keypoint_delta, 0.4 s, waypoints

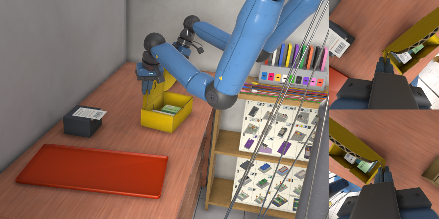R 56 555 1583, -35 93 -13, -42 -3 91, 6. L -49 555 1350, -13 93 34, 96 3 28, 6. Base. Camera 725, 2 43 90, 100 -4 0

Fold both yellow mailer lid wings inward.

R520508451463491558492492550 L550508518432492490457492473 B500500500
